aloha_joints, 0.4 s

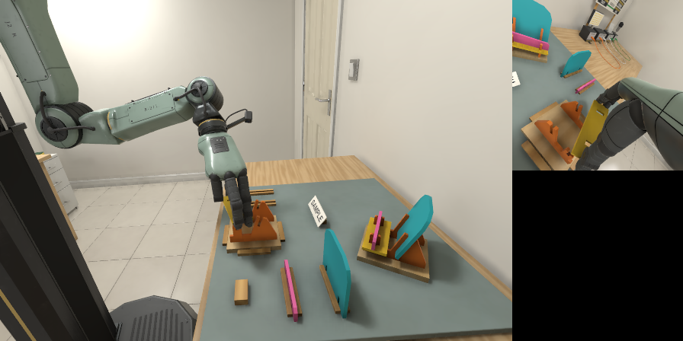R joints 16 -3 107 -36 -91 68, 445 -220 953, 0 -1 -100, 3 -100 1, 112, tips 18 -11 148, 31 121 151, 8 120 150, -13 52 67. Torso joints 829. Camera 381 -684 1241, 22 89 -41, 96 -27 -6
[0.271, -0.057, 1.870, -0.624, -1.581, 1.184, 0.97, 0.018, -0.011, 0.148, 0.031, 0.121, 0.151, 0.008, 0.120, 0.150, -0.013, 0.052, 0.067, 0.829]

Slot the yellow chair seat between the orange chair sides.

[0.207, 0.023, 1.725, -0.664, -1.740, 1.491, 0.84, 0.019, 0.009, 0.152, 0.030, 0.112, 0.153, 0.008, 0.110, 0.151, -0.013, 0.052, 0.067, 0.829]
